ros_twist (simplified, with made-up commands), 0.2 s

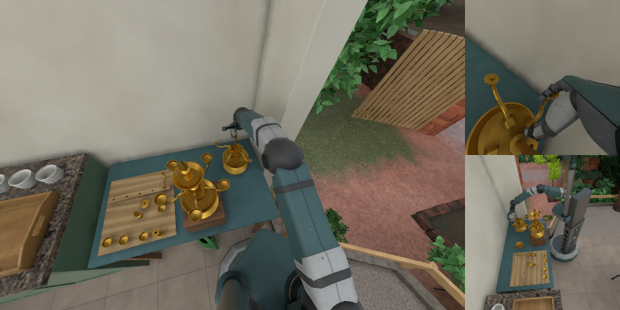R 453 590 190, -17 -16 -97, 61 76 -24, 71, tips 16 5 125, 20 79 126, 4 103 125. Base. Head 40 56. Camera -5 219 895, 43 36 -83, 64 -77 0

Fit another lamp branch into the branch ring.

twist: {linear: {x: 0.000, y: 0.000, z: 0.000}, angular: {x: 0.00, y: 0.00, z: 0.00}}
gripper: {position: 0.056}
thumb: {thumb_x: 0.000, thumb_y: 0.000, thumb_z: 0.000}
index: {index_x: 0.000, index_y: 0.000, index_z: 0.000}
middle: {middle_x: 0.000, middle_y: 0.000, middle_z: 0.000}
cmd_vel: {linear: {x: 0.000, y: 0.000}, angular: {z: 0.00}}
head: {pan: 0.00, tilt: 0.00}
